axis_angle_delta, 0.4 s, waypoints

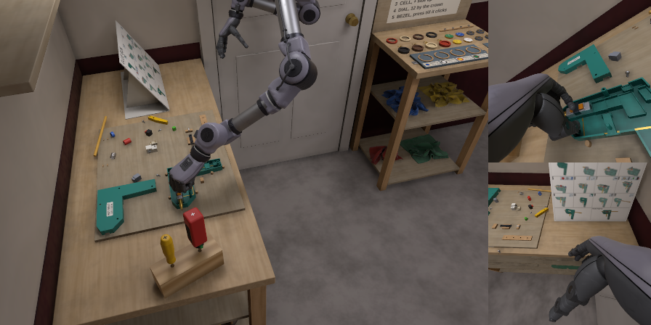R 223 -61 1049, -37 44 -82, 92 6 -38, 96, tips 15 -12 123, 26 105 124, 5 106 125, -16 106 122, -40 102 103. L 313 653 917, 7 3 -100, -79 -61 -8, 11, tips 15 -25 124, 22 -60 123, 5 -44 74, -11 -40 66, -27 -38 59. Base. Camera -8 1506 1846, 10 -73 -68, -99 -10 -4

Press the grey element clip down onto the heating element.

right position: -0.1 -0.3 0.0; rotation: -0.95 0.30 -0.02 0.2
left position: -0.9 -0.5 -1.5; rotation: -0.28 0.89 0.36 1.7; gripper: 2.6; thumb: 0.0 0.0 0.0; index: 0.3 -2.9 0.4; middle: 0.0 0.0 0.0; ring: 0.0 -0.1 -0.1; little: 0.0 0.0 0.0
base: 0.0 0.0 0.0
